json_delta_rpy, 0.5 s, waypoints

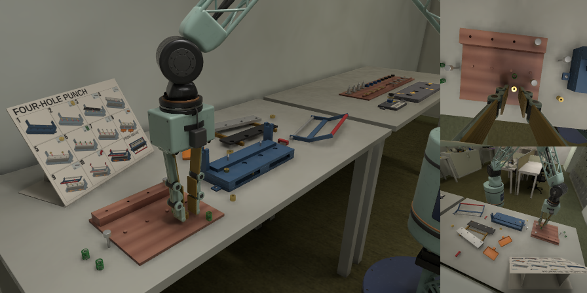R 772 -440 42, 0 0 -100, -100 3 0, 29. Base. Camera 1210 102 486, -66 -65 -39, -70 71 0

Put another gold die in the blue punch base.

{"arm": {"position": {"x": 0.1, "y": 0.0, "z": -3.8}, "rotation": {"roll": 0.0, "pitch": 0.0, "yaw": 1.2}, "grip": 0.06}, "base": {"forward": -0.1, "left": 0.0, "turn_left": 0.0}}
